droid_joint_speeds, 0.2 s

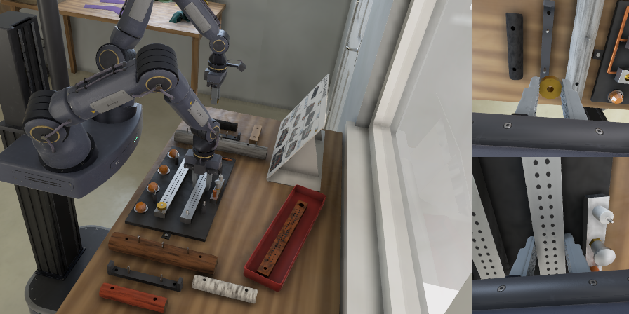R joints -18 63 9 98 -47 38 -25, 429 6 20, 0 0 -100, 100 0 0, 34. L joints -2 19 -25 114 -16 42 -10, 379 343 161, 0 0 -100, 0 -100 0, 27. Torso joints 576. Base. Camera 686 -1027 910, -12 80 -58, 97 21 9

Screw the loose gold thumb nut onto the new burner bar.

[0.00, 0.00, 0.00, 0.00, 0.00, 0.00, 0.00, 0.54, 0.00, 0.00, 0.00, 0.00, 0.00, 0.00, 0.00, 1.00, 0.000, 0.000, 0.000, 0.00]
